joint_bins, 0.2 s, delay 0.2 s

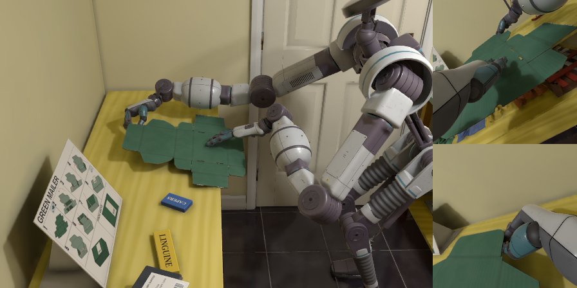R joints 84 9 -6 41 69 -58 3, 1041 -118 841, 1 87 -50, 100 -1 -1, 0, tips 21 50 153, 30 65 155, 6 63 154. L joints 66 28 -68 126 -3 -94 68, 604 -39 771, 23 0 -97, -97 4 -23, 36, tips 73 -128 92, 37 -177 119, 6 -190 126. Torso joints 390. Base. Camera 700 1724 1902, 0 -85 -52, -100 1 -1

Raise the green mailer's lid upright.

129 128 128 126 128 128 126 0 128 128 128 128 128 128 128 128 128 127 128 128 127 127 130 128 76 128 128 128 128 128 128 128 128 128 128 128 128 128
